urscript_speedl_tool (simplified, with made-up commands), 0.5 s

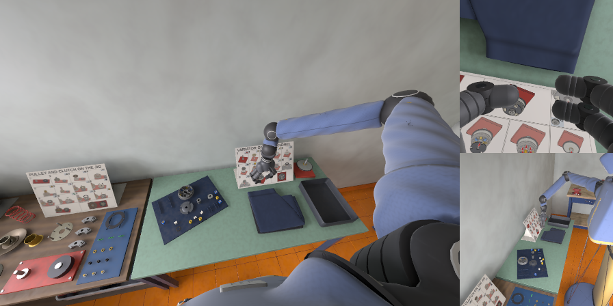R 203 789 583, 1 100 0, -96 1 -29, 36, tips 0 -30 159, 15 28 160, -15 28 160. Base. Camera 1734, 0 69 72, 100 0 0

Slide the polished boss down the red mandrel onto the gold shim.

speedl(in_tool([-0.034, 0.232, 0.018, 0.00, 0.00, 0.00]), a=5)
rq_move(195)
set_thumb([0.000, 0.000, 0.000])
set_index([0.000, 0.000, 0.000])
set_middle([0.000, 0.000, 0.000])
set_base([0.000, 0.000, 0.000])
